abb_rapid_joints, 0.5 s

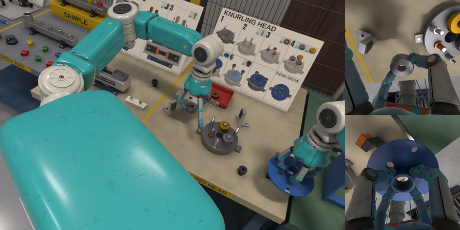R joints 93 59 -69 102 102 -95 -142, 459 -202 135, 0 -1 -100, -90 -44 1, 33, tips 0 -23 122, 24 0 123, 0 24 123, -23 0 122. L joints 92 52 -67 111 -79 95 49, 411 147 116, 0 1 -100, 87 -50 -1, 34, tips 0 22 124, 98 0 106, 0 -25 125, -98 0 106. Torso joints 367. Base. Camera -79 -217 681, 52 47 -72, 76 -64 13
T_ROB_R: MoveAbsJ [93.2,58.5,-69.1,102.0,102.4,-95.5,-141.9], vmax, fine, tool0;
T_ROB_R: g_MoveTo 33.3;
T_ROB_R: Set_thumb [0.0,-22.6,122.4];
T_ROB_R: Set_index [23.6,0.0,122.6];
T_ROB_R: Set_middle [0.0,24.1,122.7];
T_ROB_R: Set_ring [-23.0,0.0,122.5];
T_ROB_L: MoveAbsJ [91.6,52.3,-66.8,110.9,-79.1,94.8,48.6], vmax, fine, tool0;
T_ROB_L: g_MoveTo 34.3;
T_ROB_L: Set_thumb [0.0,22.2,124.0];
T_ROB_L: Set_index [98.3,0.0,106.1];
T_ROB_L: Set_middle [0.0,-25.4,124.5];
T_ROB_L: Set_ring [-98.4,0.0,106.4];
Set_torso [367.3];
Set_base [0.0,0.0,0.0];

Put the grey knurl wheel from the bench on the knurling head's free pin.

T_ROB_R: MoveAbsJ [93.4,58.4,-69.1,102.0,102.6,-95.6,-141.8], vmax, fine, tool0;
T_ROB_R: g_MoveTo 18.3;
T_ROB_R: Set_thumb [0.0,-0.5,111.2];
T_ROB_R: Set_index [-9.4,3.0,101.6];
T_ROB_R: Set_middle [0.0,-9.8,101.8];
T_ROB_R: Set_ring [10.0,3.0,101.5];
T_ROB_L: MoveAbsJ [93.2,36.2,-70.2,95.7,-84.4,92.7,42.1], vmax, fine, tool0;
T_ROB_L: g_MoveTo 19.7;
T_ROB_L: Set_thumb [0.0,8.9,118.4];
T_ROB_L: Set_index [97.6,0.0,106.6];
T_ROB_L: Set_middle [0.0,-7.3,117.4];
T_ROB_L: Set_ring [-98.1,0.0,106.3];
Set_base [0.3,0.0,0.0];
